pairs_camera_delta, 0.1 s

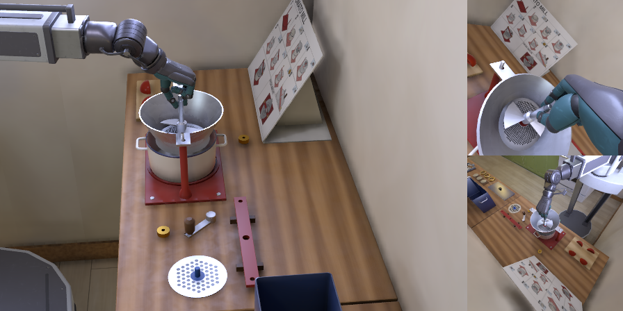R -133 -131 1815, 0 82 58, 93 -21 29, 0, tips 15 38 122, 16 60 122, 7 32 70, -8 28 64, -17 31 56. Base. Camera 1142, 0 -81 -58

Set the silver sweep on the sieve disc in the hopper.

position x=-1 y=+4 z=+3 grip=+1 thumb thumb_x=+3 thumb_y=+22 thumb_z=-10 index index_x=+3 index_y=-19 index_z=-6 middle middle_x=+0 middle_y=+0 middle_z=+0 ring ring_x=+0 ring_y=+0 ring_z=-1 little little_x=+0 little_y=+0 little_z=+1 | base forward=+0 left=+0 turn_left=+0.0
